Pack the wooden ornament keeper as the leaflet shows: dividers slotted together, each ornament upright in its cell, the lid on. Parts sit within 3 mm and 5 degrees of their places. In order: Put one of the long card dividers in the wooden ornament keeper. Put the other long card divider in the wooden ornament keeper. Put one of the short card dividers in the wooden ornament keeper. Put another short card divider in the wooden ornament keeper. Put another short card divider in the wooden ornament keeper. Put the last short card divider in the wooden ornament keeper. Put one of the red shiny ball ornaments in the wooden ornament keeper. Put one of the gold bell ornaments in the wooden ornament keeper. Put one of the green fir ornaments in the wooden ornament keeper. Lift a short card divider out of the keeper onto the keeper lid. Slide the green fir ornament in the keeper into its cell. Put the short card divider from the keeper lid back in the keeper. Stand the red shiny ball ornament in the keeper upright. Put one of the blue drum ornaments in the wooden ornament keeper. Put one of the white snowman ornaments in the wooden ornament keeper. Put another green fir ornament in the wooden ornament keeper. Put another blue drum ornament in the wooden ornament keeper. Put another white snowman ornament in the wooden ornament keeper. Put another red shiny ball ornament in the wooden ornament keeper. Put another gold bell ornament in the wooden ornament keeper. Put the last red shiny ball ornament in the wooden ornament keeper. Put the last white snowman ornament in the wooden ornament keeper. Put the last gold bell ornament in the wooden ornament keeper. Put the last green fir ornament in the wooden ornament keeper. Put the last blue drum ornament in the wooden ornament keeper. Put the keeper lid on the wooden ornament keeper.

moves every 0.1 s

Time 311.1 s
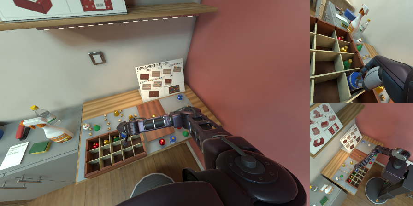C550 R451654316494600503414493550002t513529604i513550605m506536558r491534551l482534546e539597308 E480550

R499510499
R500506499
R500504499
hold
hold
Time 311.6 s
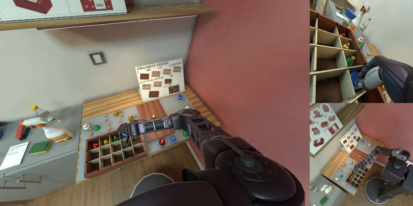C550 R451657316494600503414493550002t513529604i513550605m506536558r491534551l482534546e539599307 E480550

Rt500503499i501497499
R499499499t500501500i500499500
Rt500499500i500501500
Rt500497500i499503500
Rt500497500
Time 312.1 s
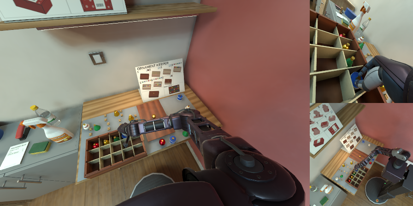C550 R451657316494600503414493550004t513527604i513551606m506536558r491534551l482534546e539599307 E480550

hold
Ri500502500m500500502r500500502l500500501
Rt500499500r500499502
Rm500499503r500499502l500500501
Rm500500502r500500502l500500501
Rl500500501
Rm499501501r500500502l500500501
hold
Rm500500501
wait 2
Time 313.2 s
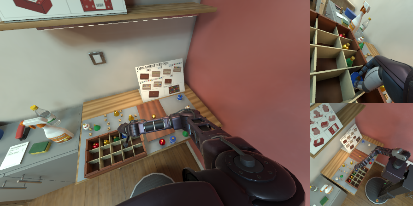C550 R451657316494600503414493550008t512525604i513554606m505536562r491533555l481534548e539598307 E480550

R500491499t500499500e500493506
R501481500
R509470504
R518466509500500499500
R533473516500502499500
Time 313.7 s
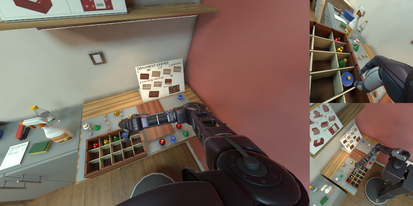C550 R454647318494600504414493550009t512524604i513554606m506536562r491533555l481534549e544592311 E480550

R545485522500504499500
R553494526500505500500
R557498528500505500500e550480494
R558500528500505500500e548477492
R558500528500505500500
